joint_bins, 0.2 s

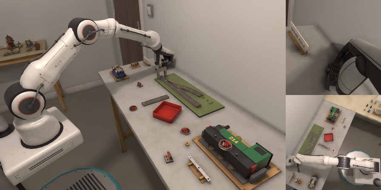R joints 1 51 62 7 33 -27, 892 35 3, 4 5 -100, 99 13 4, 11, tips 24 42 155, 25 87 157, 9 62 100, -14 58 89, -30 57 80. Torso joints 456. Base. Camera 6 -746 541, 56 64 -54, 71 -70 -8

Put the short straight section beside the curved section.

130 121 128 124 136 127 0 128 128 128 128 127 127 128 128 127 128 128 127 128 128 127 128 128 128 128
